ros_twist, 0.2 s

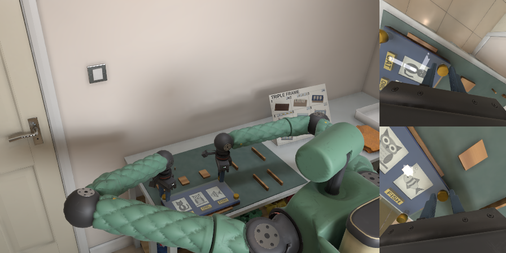R 652 5 61, 0 0 -100, 93 -36 0, 32. L 657 305 57, -1 0 -100, 96 29 -1, 32. Base. Camera -443 774 1188, 74 -40 -53, -47 -88 1

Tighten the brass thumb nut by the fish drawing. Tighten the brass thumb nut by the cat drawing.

right_twist: {linear: {x: 0.000, y: 0.000, z: 0.000}, angular: {x: 0.00, y: 0.00, z: -0.48}}
right_gripper: {position: 0.032}
left_twist: {linear: {x: 0.000, y: 0.000, z: 0.000}, angular: {x: 0.00, y: 0.00, z: -0.48}}
left_gripper: {position: 0.032}
cmd_vel: {linear: {x: 0.000, y: 0.000}, angular: {z: 0.00}}
